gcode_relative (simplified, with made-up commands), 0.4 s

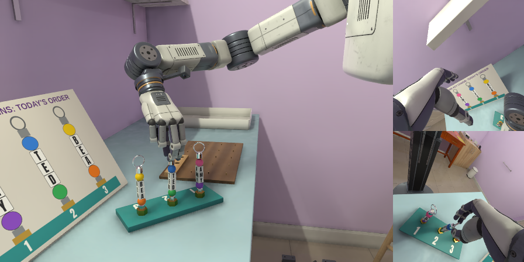R 475 -51 142, 1 1 -100, -68 74 0, 19, tips 15 29 125, 24 65 126, 6 62 126, -10 40 66, -21 39 60. L 625 -19 495, 0 0 -100, -100 0 0, 96, tips 15 12 123, 21 -106 124, 4 -106 125, -13 -107 122, -28 -104 102. Camera 281 565 364, 21 -94 -26, -98 -21 -2

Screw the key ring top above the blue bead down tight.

T1 G91 G1 X-0.2 Y0.9 Z-0.3 A0.2 B0.3 C29.7 S9.2
T1 M100 (thumb) 1.3 6.5 -2.0
T1 M100 (index) -0.2 -2.8 -1.2
T1 M100 (middle) 0.0 -4.2 -1.4
T1 M100 (ring) 0.0 -0.1 -0.7
T1 M100 (little) -0.2 0.0 -1.2
